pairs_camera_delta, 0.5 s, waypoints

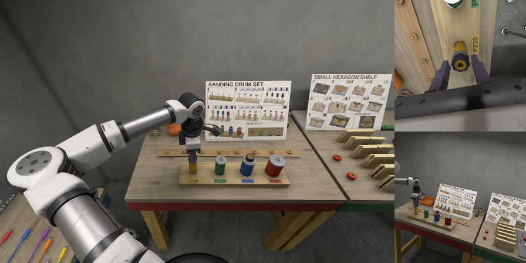R -18 93 656, 0 76 65, 11 65 -75, 42. Base. Head 0 41. Camera 635, 0 -75 -66

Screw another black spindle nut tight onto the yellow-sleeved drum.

position x=+0 y=+0 z=+0 rotation rx=+0.3 ry=-47.2 rz=-41.0 | base forward=+0 left=+0 turn_left=+0.0 | head pan=-0.1 tilt=+0.0
